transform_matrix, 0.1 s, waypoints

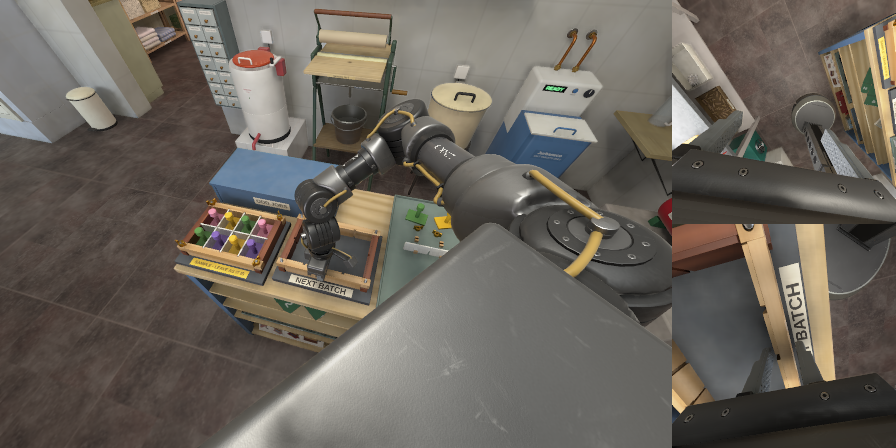R 410 -214 924, 2 1 -100, -63 78 0, 32. L 414 481 1359, 0 0 -100, 0 -100 0, 110. Base. Head -36 53. Camera 111 -44 1606, 49 -36 -80, -59 -81 0
right matrix: -0.779 -0.627 0.020 0.410 -0.626 0.779 0.015 -0.214 -0.025 -0.001 -1.000 0.924; gripper: 0.032
left matrix: 1.000 0.000 -0.001 0.414 0.000 -1.000 0.000 0.481 -0.001 0.000 -1.000 1.359; gripper: 0.110
base: 0.000 0.000 0.000
head: -0.631 0.921

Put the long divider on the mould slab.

right matrix: -0.778 -0.628 0.015 0.410 -0.628 0.778 0.015 -0.213 -0.021 0.002 -1.000 0.980
left matrix: 1.000 0.000 0.000 0.415 0.000 -1.000 0.000 0.481 0.000 0.000 -1.000 1.358
head: -0.623 0.920
